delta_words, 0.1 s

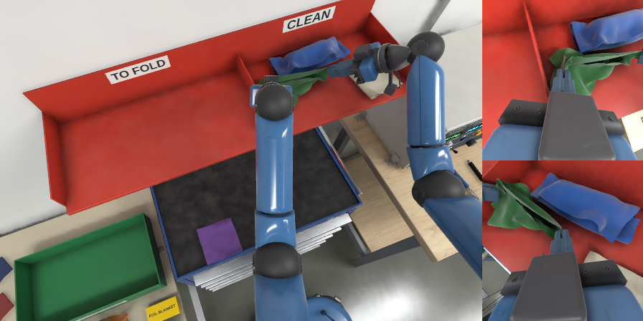R 246 622 584, -69 64 33, 44 0 90, 2. L 60 615 509, 2 70 71, 100 1 -4, 2. Base. Camera 991, -2 90 44, 100 2 0

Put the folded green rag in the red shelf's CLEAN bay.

R left 1 tipaway 0 close 1 L left 3 down 6 away 2 tipnear 1 ccw 1 close 1 B500500500
